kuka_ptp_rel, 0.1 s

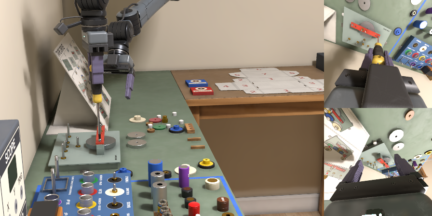R joints 5 -5 -53 68 -15 -42 -5, 303 203 127, 16 52 -84, -95 30 1, 90. L joints 73 73 -117 102 -48 -13 -51, 337 446 233, 1 0 -100, -23 97 0, 31. Torso joints 716. Base. Camera 268 1793 526, -7 -96 -27, -100 8 -2

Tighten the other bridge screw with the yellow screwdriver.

R: PTP_REL {A1 -0.04, A2 0.02, A3 -0.02, A4 0.06, A5 0.01, A6 -0.03, A7 0.01}
L: PTP_REL {A1 2.59, A2 -0.40, A3 -3.35, A4 0.13, A5 0.98, A6 0.58, A7 -12.02}
L: GRIP(0.4)
